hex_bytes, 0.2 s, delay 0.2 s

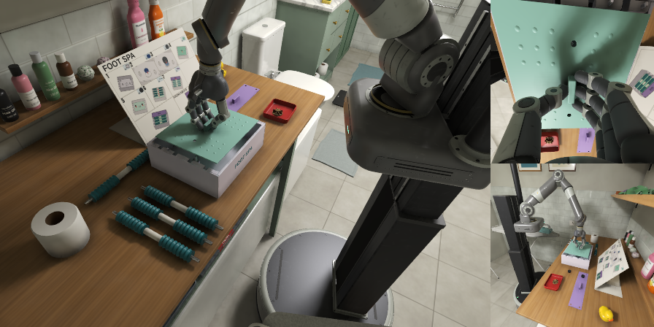R -82 580 794, -4 100 2, -87 -5 49, 8, tips 0 -18 176, 30 13 178, 0 14 178, -30 11 178. Base. Camera 731, 4 69 72, 100 -6 0

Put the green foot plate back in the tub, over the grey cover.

7FD7FF8817CE7EA7E8FFF8008008008008008008007F37F3800800800800800800
